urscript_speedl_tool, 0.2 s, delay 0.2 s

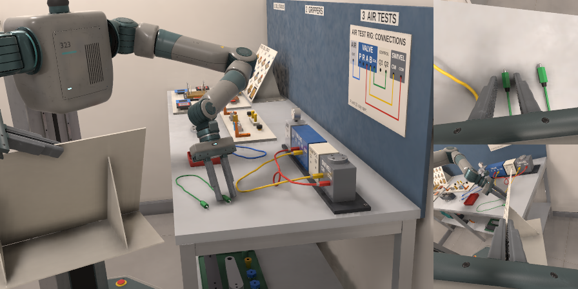R -349 288 915, 61 49 62, 39 50 -77, 3. L -8 573 1276, 22 87 -45, -90 1 -43, 34. Base. Camera 1450, -2 31 95, 100 6 0

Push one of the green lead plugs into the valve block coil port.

speedl(in_tool([0.000, 0.000, 0.000, 0.00, 0.00, 0.00]), a=5) # right
rq_move(255) # right
speedl(in_tool([0.007, 0.001, -0.011, 0.00, -0.01, 0.01]), a=5) # left
rq_move(255) # left
set_base([0.000, 0.000, 0.00])
